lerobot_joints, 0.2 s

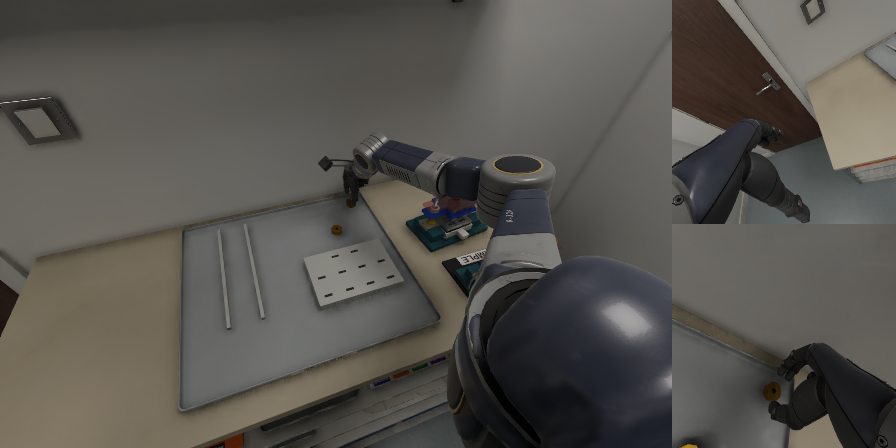R joints 53 83 -102 51 71 -43 35, 649 -478 47, 1 0 -100, 90 -43 0, 38, tips 15 20 124, 24 73 125, 6 74 125, -10 40 66, -21 39 60. L joints 94 89 -44 98 93 -99 4, 368 451 346, 0 0 -100, -100 0 0, 96, tips 15 12 123, 21 -106 124, 4 -106 125, -13 -107 122, -28 -104 102. Torso joints 599. Base. Head -34 44. Camera 101 -46 604, 59 -41 -70, -57 -83 0
{"right_j1.pos": 52.7, "right_j2.pos": 82.9, "right_j3.pos": -102.0, "right_j4.pos": 51.2, "right_j5.pos": 71.1, "right_j6.pos": -43.2, "right_j7.pos": 35.4, "right_grip.pos": 39, "right_thumb_x.pos": 15.2, "right_thumb_y.pos": 20.4, "right_thumb_z.pos": 124.1, "right_index_x.pos": 23.6, "right_index_y.pos": 73.0, "right_index_z.pos": 125.1, "right_middle_x.pos": 6.2, "right_middle_y.pos": 73.5, "right_middle_z.pos": 125.1, "right_ring_x.pos": -9.9, "right_ring_y.pos": 40.2, "right_ring_z.pos": 66.4, "right_little_x.pos": -21.4, "right_little_y.pos": 39.0, "right_little_z.pos": 59.7, "left_j1.pos": 94.1, "left_j2.pos": 89.1, "left_j3.pos": -43.6, "left_j4.pos": 97.7, "left_j5.pos": 93.1, "left_j6.pos": -99.2, "left_j7.pos": 4.3, "left_grip.pos": 100, "left_thumb_x.pos": 15.1, "left_thumb_y.pos": 12.0, "left_thumb_z.pos": 123.1, "left_index_x.pos": 21.1, "left_index_y.pos": -105.7, "left_index_z.pos": 124.2, "left_middle_x.pos": 4.0, "left_middle_y.pos": -106.2, "left_middle_z.pos": 125.3, "left_ring_x.pos": -12.5, "left_ring_y.pos": -106.9, "left_ring_z.pos": 121.5, "left_little_x.pos": -28.1, "left_little_y.pos": -104.4, "left_little_z.pos": 102.2, "t1.pos": 598.8, "forward.pos": 0.0, "left.pos": 0.0, "turn_left.pos": 0.0, "pan.pos": -34.4, "tilt.pos": 44.0}

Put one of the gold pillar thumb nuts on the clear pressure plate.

{"right_j1.pos": 51.6, "right_j2.pos": 81.1, "right_j3.pos": -102.3, "right_j4.pos": 49.2, "right_j5.pos": 69.9, "right_j6.pos": -42.1, "right_j7.pos": 35.3, "right_grip.pos": 39, "right_thumb_x.pos": 15.0, "right_thumb_y.pos": 20.4, "right_thumb_z.pos": 124.3, "right_index_x.pos": 23.5, "right_index_y.pos": 73.1, "right_index_z.pos": 124.9, "right_middle_x.pos": 6.2, "right_middle_y.pos": 73.2, "right_middle_z.pos": 125.6, "right_ring_x.pos": -10.0, "right_ring_y.pos": 40.3, "right_ring_z.pos": 66.7, "right_little_x.pos": -21.5, "right_little_y.pos": 38.8, "right_little_z.pos": 59.2, "left_j1.pos": 94.0, "left_j2.pos": 89.1, "left_j3.pos": -43.6, "left_j4.pos": 97.6, "left_j5.pos": 93.1, "left_j6.pos": -99.2, "left_j7.pos": 4.3, "left_grip.pos": 100, "left_thumb_x.pos": 15.1, "left_thumb_y.pos": 12.0, "left_thumb_z.pos": 123.1, "left_index_x.pos": 21.1, "left_index_y.pos": -105.7, "left_index_z.pos": 124.2, "left_middle_x.pos": 4.0, "left_middle_y.pos": -106.2, "left_middle_z.pos": 125.3, "left_ring_x.pos": -12.5, "left_ring_y.pos": -106.9, "left_ring_z.pos": 121.5, "left_little_x.pos": -28.1, "left_little_y.pos": -104.4, "left_little_z.pos": 102.2, "t1.pos": 598.8, "forward.pos": -0.1, "left.pos": -0.1, "turn_left.pos": 0.0, "pan.pos": -34.4, "tilt.pos": 44.0}
